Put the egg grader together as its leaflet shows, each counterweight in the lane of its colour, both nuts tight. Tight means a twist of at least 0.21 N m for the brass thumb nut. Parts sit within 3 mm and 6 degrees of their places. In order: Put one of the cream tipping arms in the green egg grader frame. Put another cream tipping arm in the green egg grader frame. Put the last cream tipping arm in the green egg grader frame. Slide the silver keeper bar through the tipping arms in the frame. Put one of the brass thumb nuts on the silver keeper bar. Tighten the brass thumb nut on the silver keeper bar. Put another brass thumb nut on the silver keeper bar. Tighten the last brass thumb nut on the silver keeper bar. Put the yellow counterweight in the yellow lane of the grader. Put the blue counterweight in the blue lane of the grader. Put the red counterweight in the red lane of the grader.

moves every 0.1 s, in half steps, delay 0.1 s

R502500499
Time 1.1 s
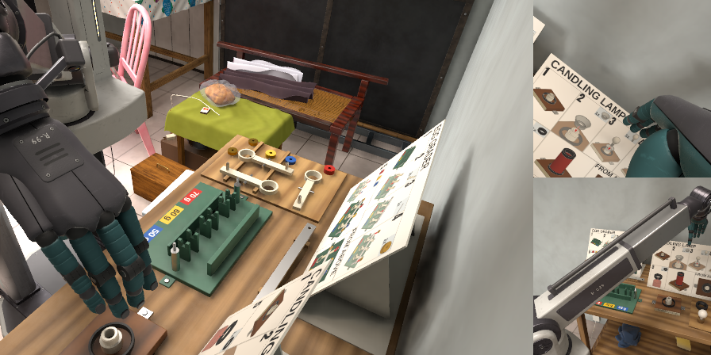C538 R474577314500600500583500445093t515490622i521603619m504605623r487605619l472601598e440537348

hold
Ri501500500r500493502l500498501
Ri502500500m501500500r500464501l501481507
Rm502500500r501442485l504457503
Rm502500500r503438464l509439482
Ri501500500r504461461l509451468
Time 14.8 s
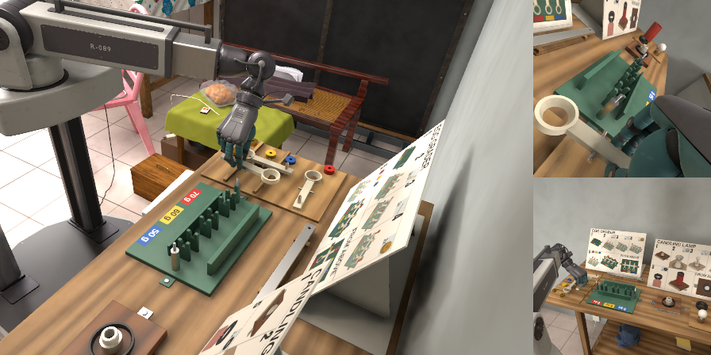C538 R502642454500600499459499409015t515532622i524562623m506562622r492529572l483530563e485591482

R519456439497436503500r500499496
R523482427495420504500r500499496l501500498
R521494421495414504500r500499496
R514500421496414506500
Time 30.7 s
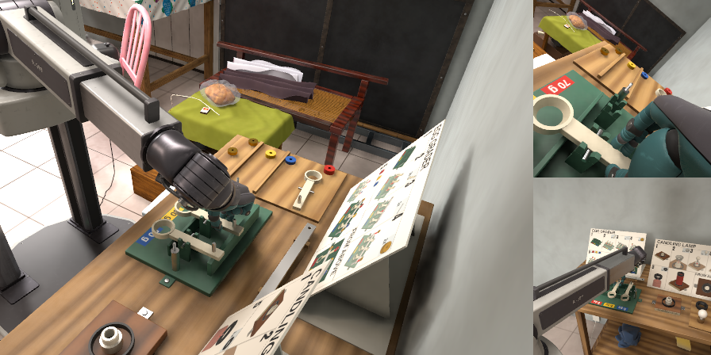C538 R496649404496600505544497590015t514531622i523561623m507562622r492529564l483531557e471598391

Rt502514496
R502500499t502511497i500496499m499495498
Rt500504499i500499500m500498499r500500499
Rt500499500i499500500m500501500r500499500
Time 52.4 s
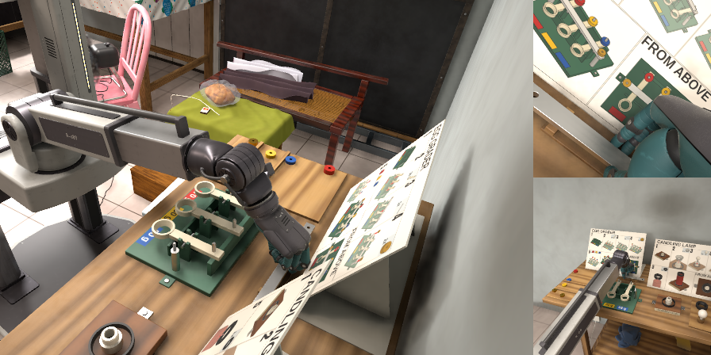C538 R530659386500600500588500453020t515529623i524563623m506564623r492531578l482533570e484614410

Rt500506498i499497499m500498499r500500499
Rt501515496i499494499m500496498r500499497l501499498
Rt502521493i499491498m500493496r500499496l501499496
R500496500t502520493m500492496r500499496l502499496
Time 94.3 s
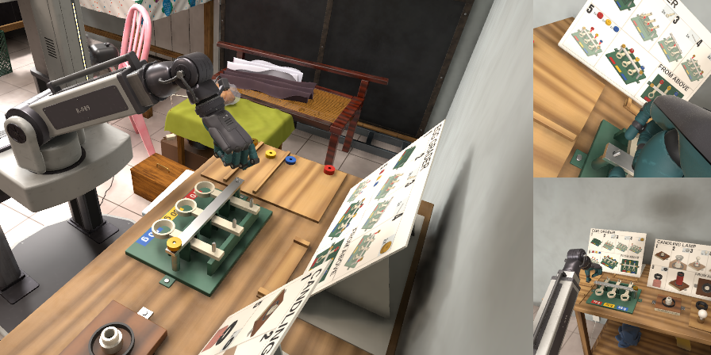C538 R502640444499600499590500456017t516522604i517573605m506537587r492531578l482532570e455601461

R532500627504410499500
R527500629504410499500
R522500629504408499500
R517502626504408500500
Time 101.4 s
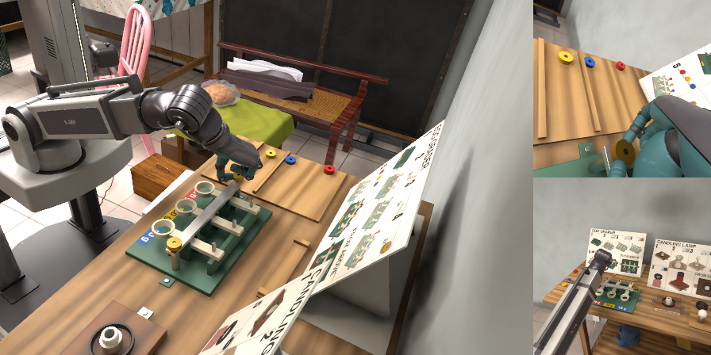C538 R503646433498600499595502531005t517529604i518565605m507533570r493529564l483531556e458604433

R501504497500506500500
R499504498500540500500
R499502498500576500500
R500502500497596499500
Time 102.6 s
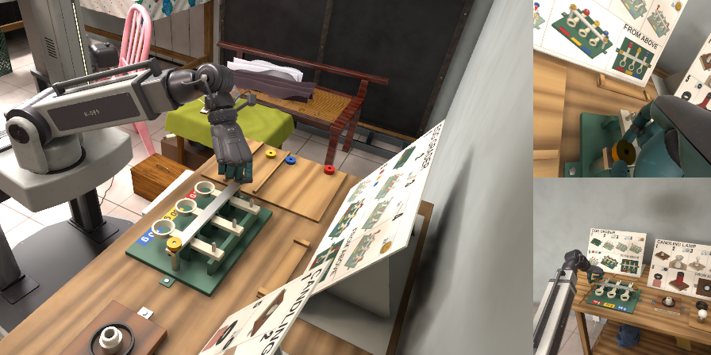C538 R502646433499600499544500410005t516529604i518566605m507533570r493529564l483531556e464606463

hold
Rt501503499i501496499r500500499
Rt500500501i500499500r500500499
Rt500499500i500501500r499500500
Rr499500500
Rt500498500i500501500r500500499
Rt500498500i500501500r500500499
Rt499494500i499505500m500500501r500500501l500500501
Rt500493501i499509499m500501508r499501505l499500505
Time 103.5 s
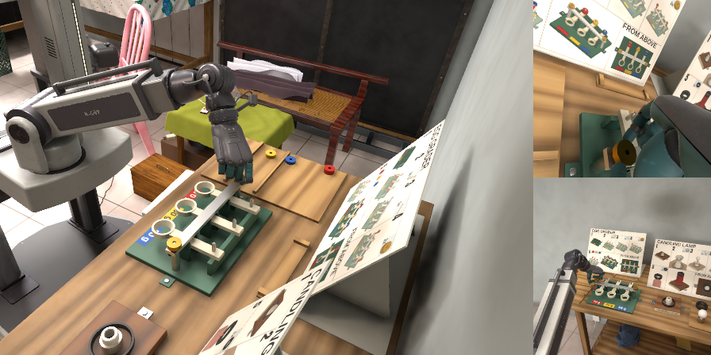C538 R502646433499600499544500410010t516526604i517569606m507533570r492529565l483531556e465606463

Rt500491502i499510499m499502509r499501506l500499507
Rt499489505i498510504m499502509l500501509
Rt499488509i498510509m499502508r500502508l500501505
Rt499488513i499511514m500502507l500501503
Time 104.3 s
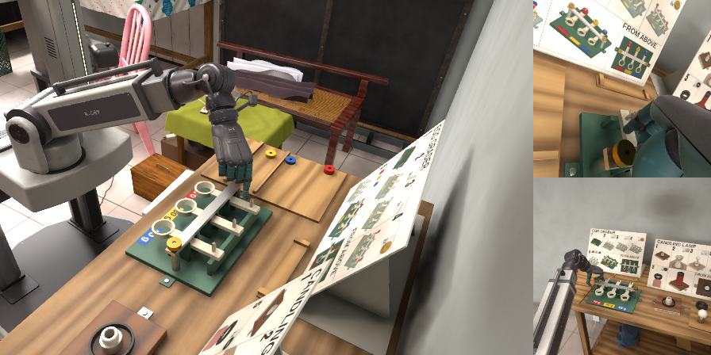C538 R502646433498600499544500410046t516504621i515593622m506536586r491532577l482532569e465606463

Rl500501502
hold
R501496497500494500500t499500500
R502486495500480500500
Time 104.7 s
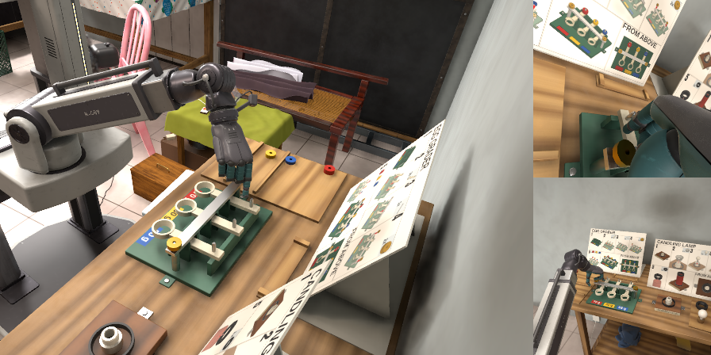C538 R502646433498600499546500411047t516502622i516593622m506536586r492531579l482532570e464605462

R505478492502470499500
R508478488502468499500
R511484489502468499500
R512494487501468497500
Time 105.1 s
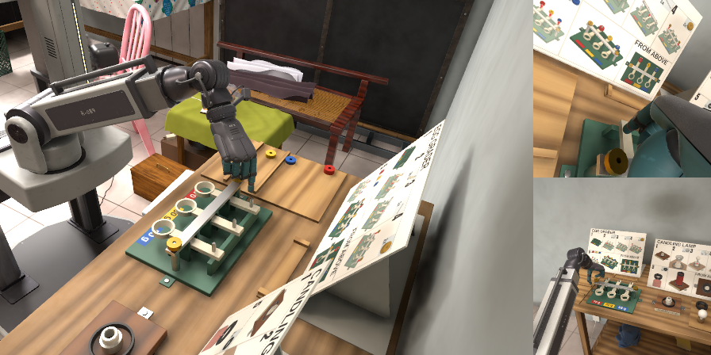C538 R504642432499600499564501423047t515503622i516593622m506536586r492531579l482532570e462602458

R512500487501468497500
R512502487501468497500
R525500492501474497500
R544500498
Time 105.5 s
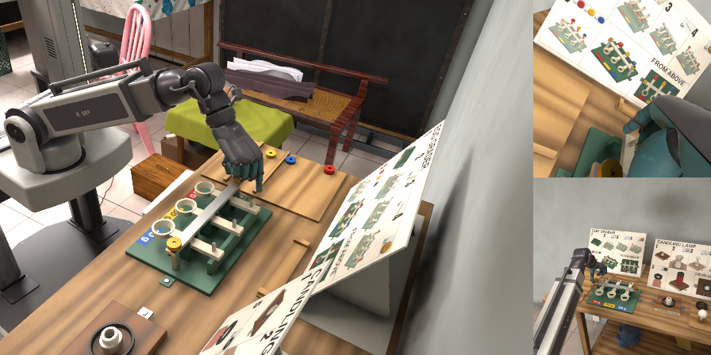C538 R507642430500600500579500439047t515503622i516593622m506536586r492531579l482532570e461602452

R553500492500498500500
R547500471
R523500455
R492500447t496504500
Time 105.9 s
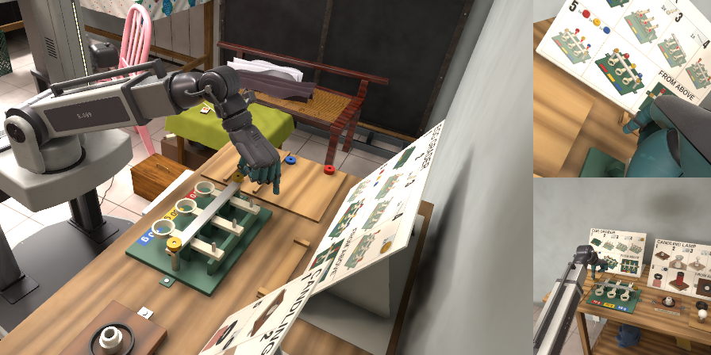C538 R516642426500600500580500440048t521501622i516593622m506536586r492531579l482532570e470601448

R466502462t493502500
R451502489t491499500
R456502519t492496500
R475502540t496493500
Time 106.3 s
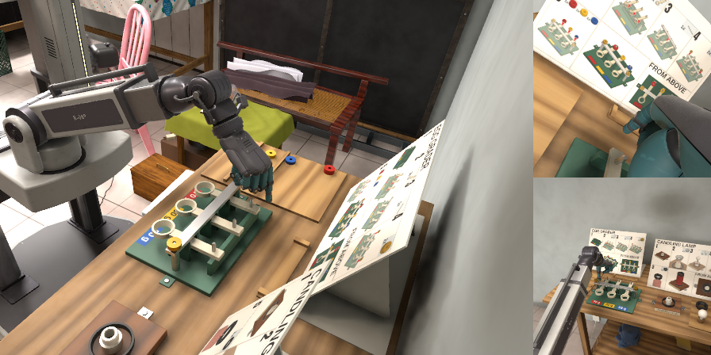C538 R508642423500600500580500440043t512506622i516593622m506536586r492531579l482532570e463602446

R506502543t499494500
R534500532t503495500
R547500505t506499500
R547500477t509503500
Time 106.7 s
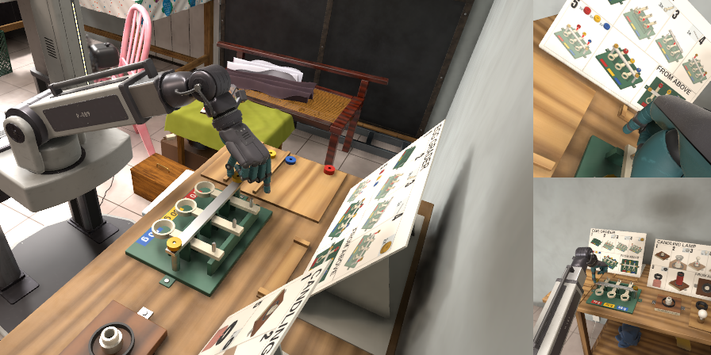C538 R512642430500600500580500440057t510493622i516593622m506536586r492531579l482532570e466602451

R527500455t507509500
R496500446t499510500
R468500461t494508500
R450502487
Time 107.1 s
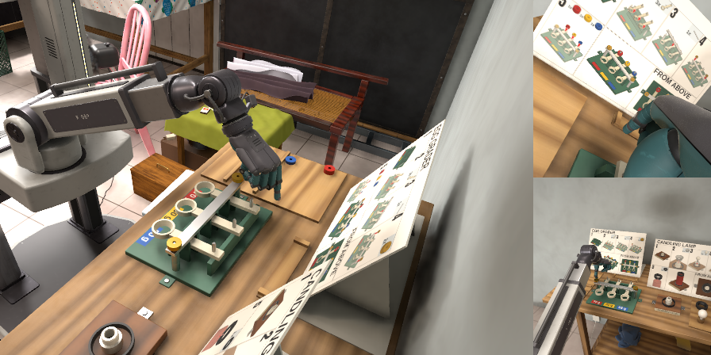C538 R513642422500600500580500439042t523507622i516593622m506536586r492531579l482532570e467601445

R455504517t490497499
R475504540t493491499
R504502543t498489500
R533500534t502489500
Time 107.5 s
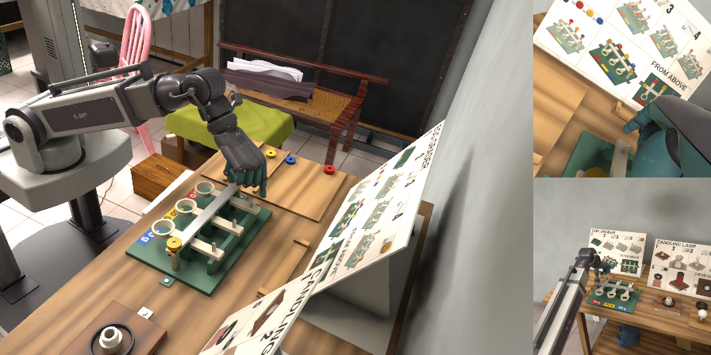C538 R508642428500600500580500440045t505505620i516593622m506536586r492531579l482532570e462602450

R546500508t509494501
R548500479t513500501
R530502456t513508501
R500502446t503513501
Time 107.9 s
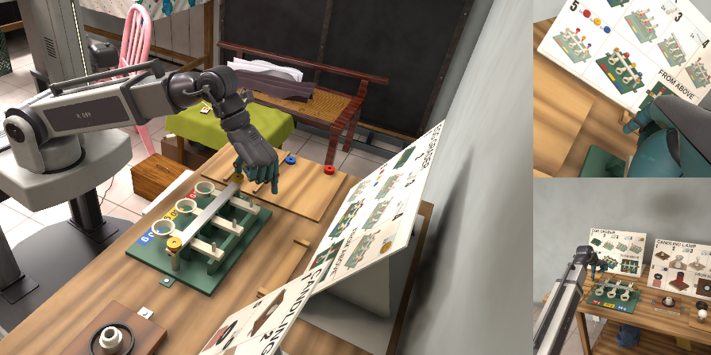C538 R516642427500600500580500440056t523494621i516593622m506536586r492531579l482532570e470602448

R469500459t496510500
R451500485t492506500
R455504516t491498500
R473504541t489491500
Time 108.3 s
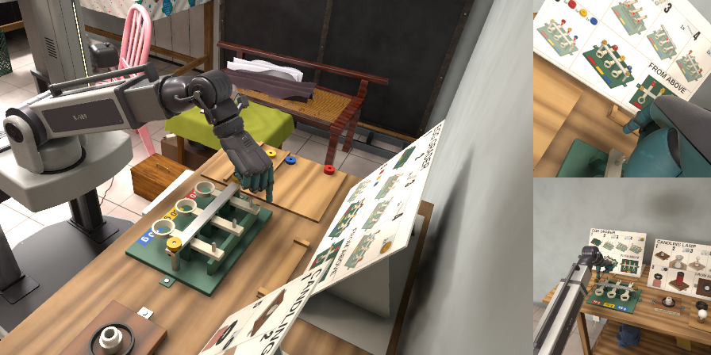C538 R509642423500600500580500439032t519518620i516593622m506536586r492531579l482532570e463602446

R503504546t492483501
R532504537t499478501
R546504512t505480500
R545504484t514489501
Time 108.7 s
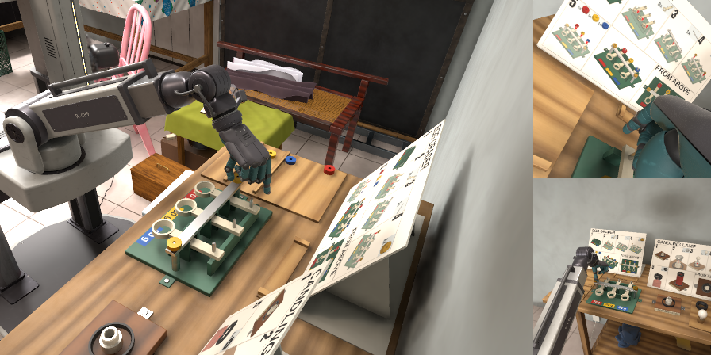C538 R512641429499600500580500441052t496498618i516593622m506536586r492531579l482532570e466601451

R529506463t519497502
R501506452t520505503
R477504464t518510503
R461506487t515511502
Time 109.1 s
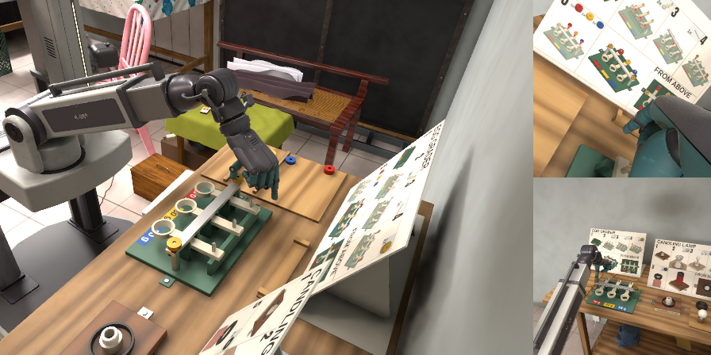C538 R512641423499600501580501441063t514486619i516593622m506536586r492531579l482532570e467601445

R465508514t508511501
R480510536t503506501
R505510541t499502501
R532508533t499500500
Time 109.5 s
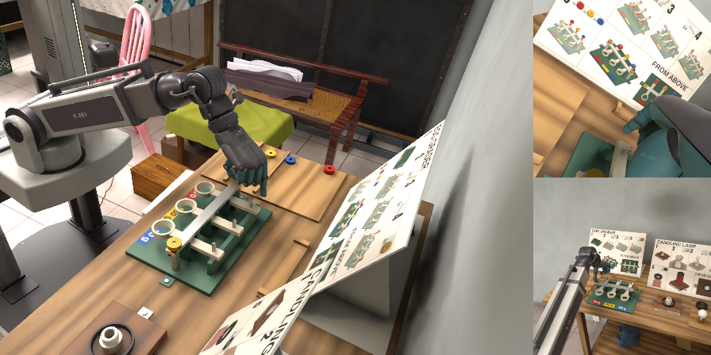C538 R508642428499600501580501440053t518497621i516593622m506536586r492531579l482532570e463602450

R545504506t500501500
R543502477t498501500
R520500458t497501500
R491500450t495502500
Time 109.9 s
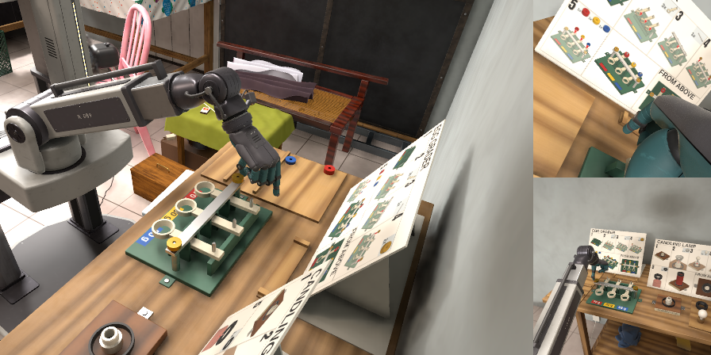C538 R516642426500600500580500440053t523497621i516593622m506536586r492531579l482532570e470602448

R467500464t492502500
R449502485t486500500
R453504516t487492499
R473504541t490487498
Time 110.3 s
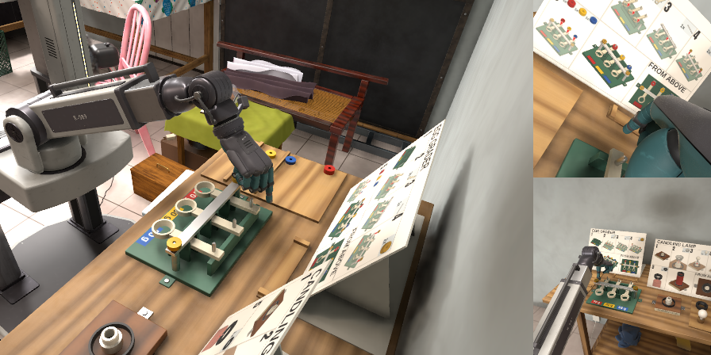C538 R509642423500600500580500439042t513507621i516593622m506536586r492531579l482532570e463602446

R505502545t498489498
R533500534t501494499
R545500506
R543500477t505500500
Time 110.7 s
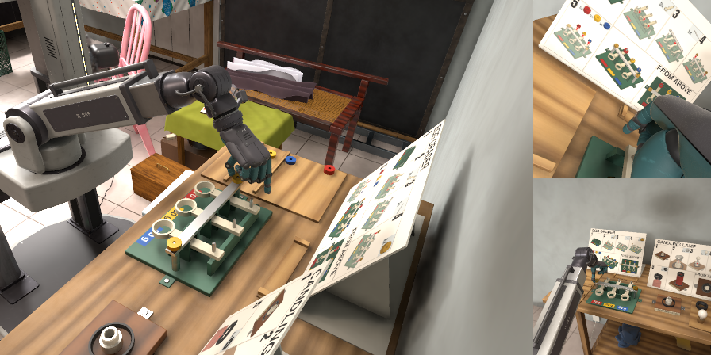C538 R512642430500600500580500440058t511492619i516593622m506536586r492531579l482532570e466602451

R523502455t505501500
R494504446
R467504459
R450504483t489502501
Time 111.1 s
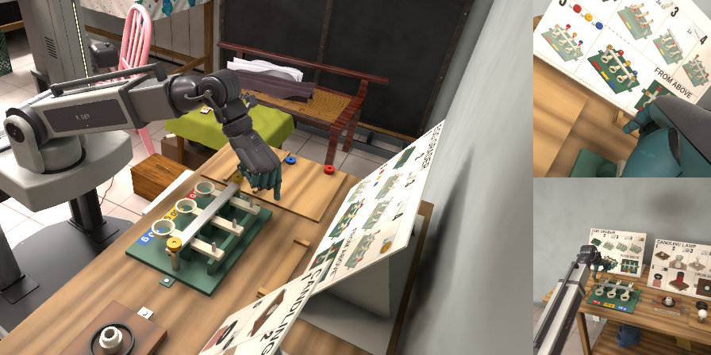C538 R514642423500600501579500439057t537493617i516593622m506536586r492531579l482532570e468602445

R452502510t481501502
R466504535t478495502
R480508538t477495501
R489508526t485499499
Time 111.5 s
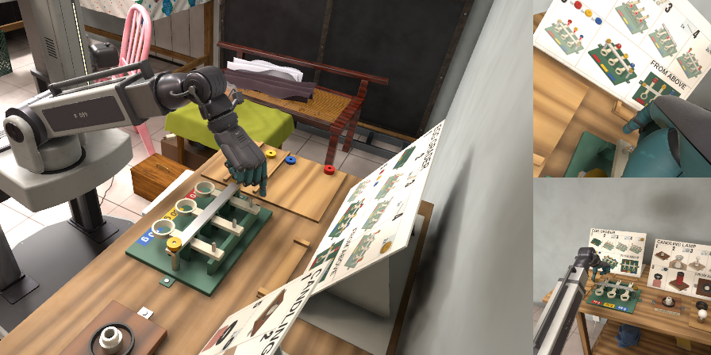C538 R507642428500600500579500439056t520494619i516593622m506536586r492531579l482532570e461602450

R493502509t492506502
R496500501t497508503
Rt501507503
hold
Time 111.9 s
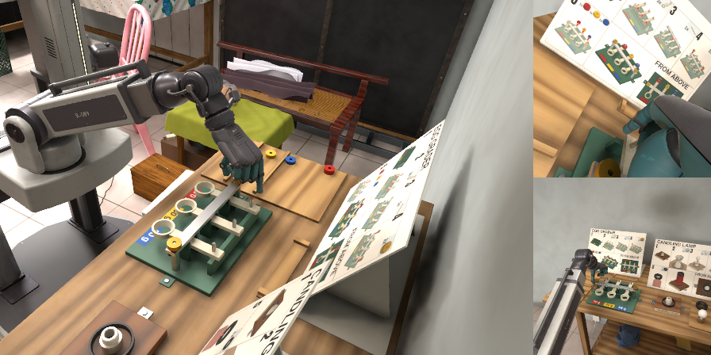C538 R506643430500600500580500440049t514501622i516593622m506536586r492531579l482532570e460603452

hold
R530498499
R556498500
R558500484
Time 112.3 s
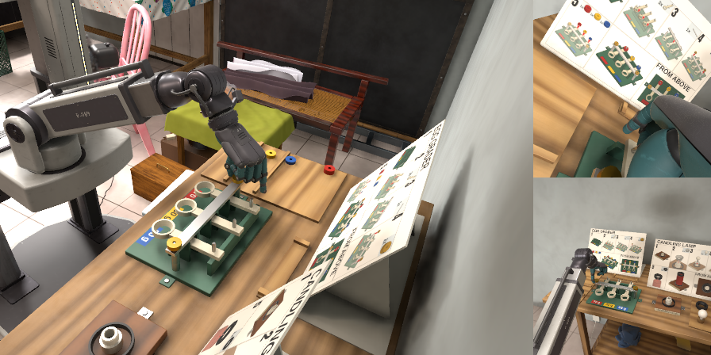C538 R511642431500600500580500440051t515499622i516593622m506536586r492531579l482532570e465602452

R539500461t500504500
R508500450t498505500
R479502452t495505500
R456502474t492502500
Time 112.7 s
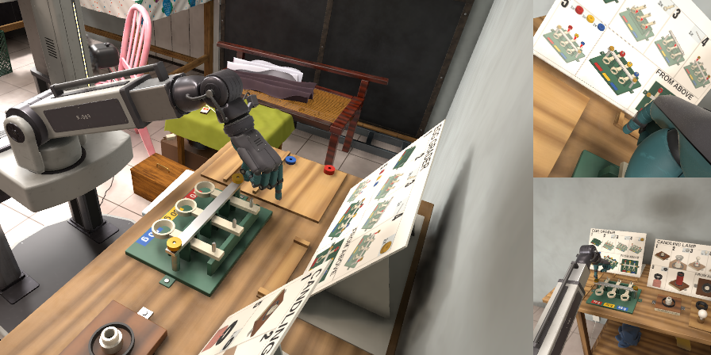C538 R515642423500600500580500440044t520506622i516593622m506536586r492531579l482532570e469602445

R449502503t492498500
R464502529t494494499
R490502545t498492499
R520500540t502494500
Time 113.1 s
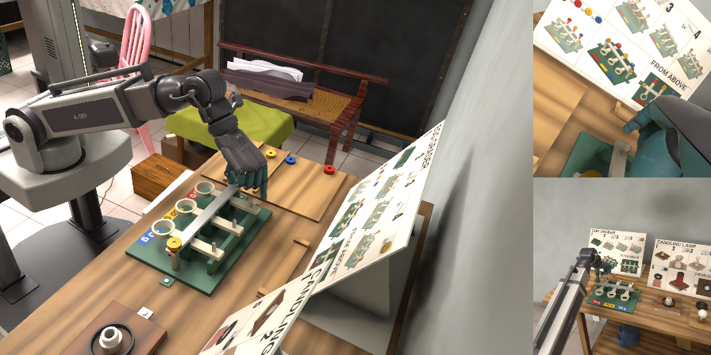C538 R508643427500600500580500440044t506505621i516593622m506536586r492531579l482532570e462603449

R541500523t505494500
R547500494t514497501
R542500471t522502502
R517502457t528508503
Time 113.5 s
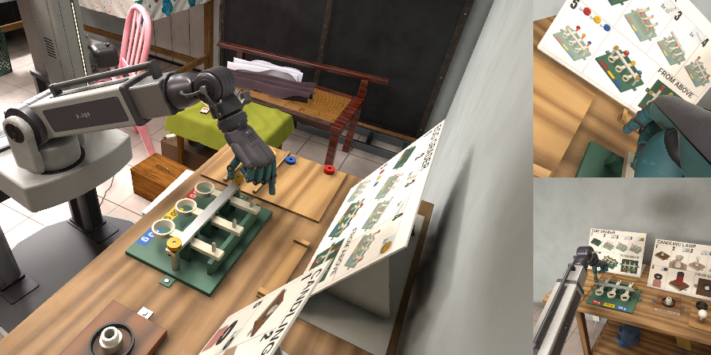C538 R514642427499600500581501441059t498491619i516593622m506536586r492531579l482532570e469601448

R492506458t526513503
R472506477t523519502
R463508499t517523500
R472510528t511520499
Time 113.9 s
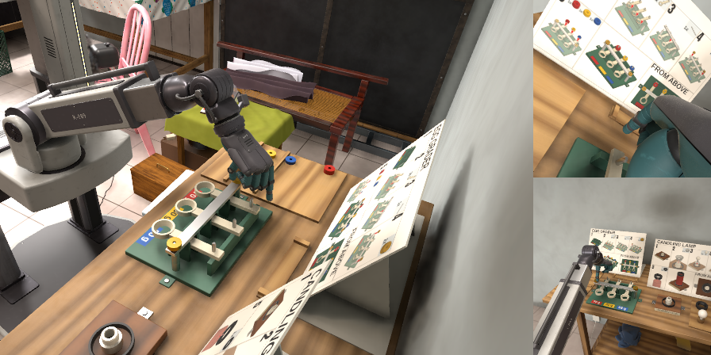C538 R509641423499600501580502441053t519497622i516593622m506536586r492531579l482532570e464601445

R487512544
R496510538t508507499
R496508523t512502500
R498510511t513498501
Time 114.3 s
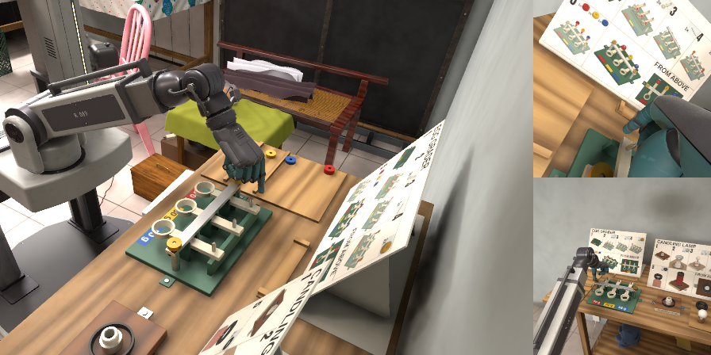C538 R506641429499600500580501441037t516512619i516593622m506536586r492531579l482532570e461601451

Rt511494502
Rt507494502
Rt498495502
Rt491498500i500499500
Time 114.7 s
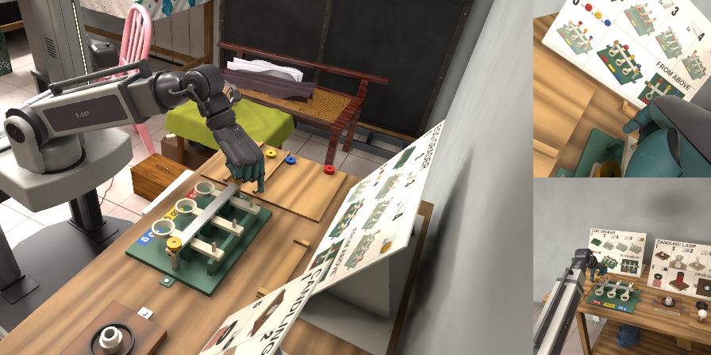C538 R506643430500600500580500440045t526505622i516593622m506536586r492531579l482532570e460603452

R494500500t489504493i499496499
R489500504500496500500t492505492i499495496
R485500506500476500500t496504493i499494493
R487502505500454500500t498503494i500496492
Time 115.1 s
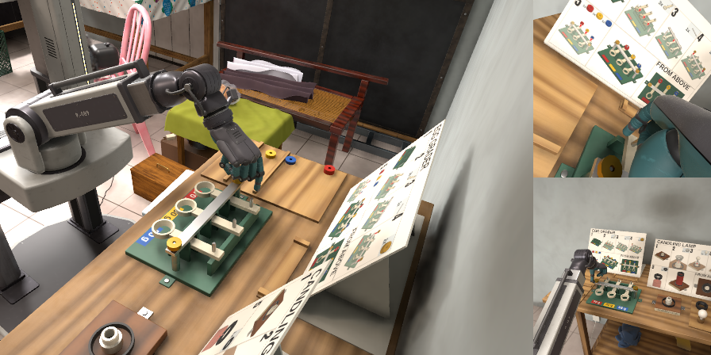C538 R504643431500600500584500445037t515509615i515587618m506536586r492531579l482532570e458603452

R487504505500442500500t500506492i500496493
R489508504500438500500t501506493i501496493
R494512502500440500500t501506495i501495493
R499512498502440499500t501505498i501495494
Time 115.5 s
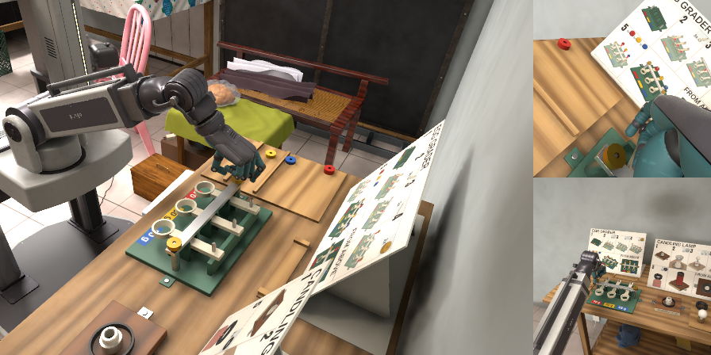C538 R502644433500600499599500485028t516516607i515581609m506536586r492531579l482532570e453604444

R501512497503440501500t501505498i501495496
R502510495503444501500t501504498i501496498
R502512495500464500500t501504498i501496499
R501510497500486500500t500504499i500495500
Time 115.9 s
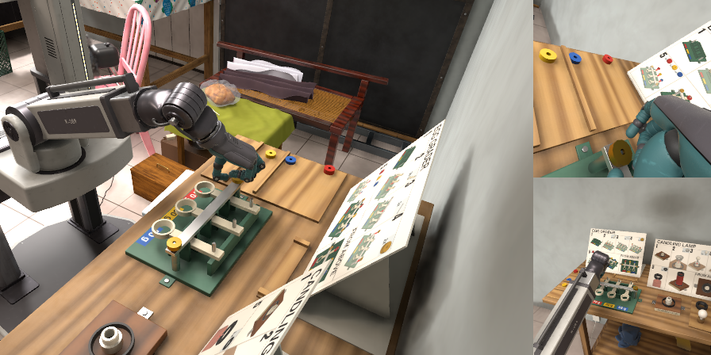C538 R502646432500600499598500522020t517522605i517576605m506536586r492531579l482532570e456606435

R499508498t500505499i500495500
Ri500495500
Ri501495500
Rt501502500i501495500
